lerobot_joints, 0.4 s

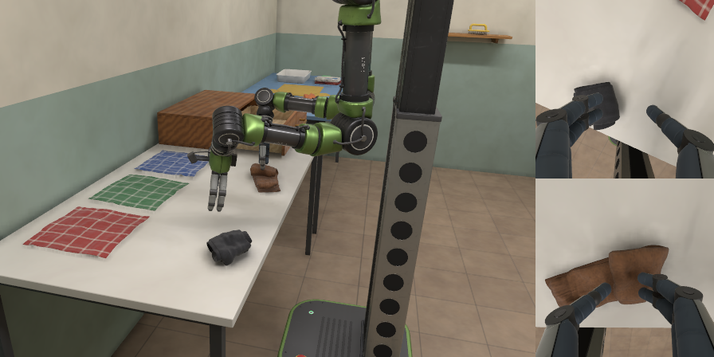R joints 4 -11 103 35 -99 80, 381 -190 63, 1 -7 -100, 16 -98 7, 36, tips 0 -27 146, 12 26 146, -12 26 147. L joints 33 -11 114 42 -101 85, 396 332 137, 13 5 -99, 36 -93 0, 59, tips 0 39 146, 12 -38 147, -12 -38 146. Torso joints 751. Base. Camera 30 1386 642, 19 -91 -37, -98 -22 3
{"right_j1.pos": 4.4, "right_j2.pos": -10.8, "right_j3.pos": 102.6, "right_j4.pos": 35.5, "right_j5.pos": -99.5, "right_j6.pos": 79.8, "right_grip.pos": 29, "right_thumb_x.pos": 0.0, "right_thumb_y.pos": -27.2, "right_thumb_z.pos": 145.8, "right_index_x.pos": 11.5, "right_index_y.pos": 26.0, "right_index_z.pos": 146.5, "right_middle_x.pos": -11.5, "right_middle_y.pos": 25.9, "right_middle_z.pos": 146.6, "left_j1.pos": 32.6, "left_j2.pos": -11.0, "left_j3.pos": 113.9, "left_j4.pos": 41.6, "left_j5.pos": -100.8, "left_j6.pos": 84.7, "left_grip.pos": 47, "left_thumb_x.pos": 0.0, "left_thumb_y.pos": 38.9, "left_thumb_z.pos": 145.7, "left_index_x.pos": 11.5, "left_index_y.pos": -37.8, "left_index_z.pos": 147.0, "left_middle_x.pos": -11.5, "left_middle_y.pos": -37.5, "left_middle_z.pos": 146.5, "t1.pos": 751.4, "forward.pos": 0.0, "left.pos": 0.0, "turn_left.pos": 0.0}

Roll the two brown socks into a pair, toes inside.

{"right_j1.pos": 11.3, "right_j2.pos": -9.2, "right_j3.pos": 103.0, "right_j4.pos": 40.1, "right_j5.pos": -106.4, "right_j6.pos": 76.7, "right_grip.pos": 35, "right_thumb_x.pos": 0.0, "right_thumb_y.pos": -30.9, "right_thumb_z.pos": 145.8, "right_index_x.pos": 11.5, "right_index_y.pos": 30.4, "right_index_z.pos": 146.5, "right_middle_x.pos": -11.5, "right_middle_y.pos": 30.4, "right_middle_z.pos": 146.6, "left_j1.pos": 32.6, "left_j2.pos": -11.0, "left_j3.pos": 114.0, "left_j4.pos": 41.6, "left_j5.pos": -100.9, "left_j6.pos": 84.7, "left_grip.pos": 47, "left_thumb_x.pos": 0.0, "left_thumb_y.pos": 38.6, "left_thumb_z.pos": 145.7, "left_index_x.pos": 11.5, "left_index_y.pos": -38.2, "left_index_z.pos": 147.0, "left_middle_x.pos": -11.5, "left_middle_y.pos": -37.9, "left_middle_z.pos": 146.5, "t1.pos": 751.4, "forward.pos": 0.0, "left.pos": 0.2, "turn_left.pos": 0.0}
